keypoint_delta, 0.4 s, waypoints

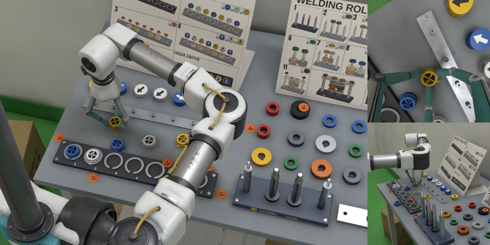R -261 1450 983, 0 100 0, 96 0 29, 32, tips 0 -21 199, 20 11 200, -20 11 199. Base. Camera 1468, -4 83 56, 100 4 0

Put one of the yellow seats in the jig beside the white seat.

R500488500517499505483499495t500507498i490495497m509495497 B500500500
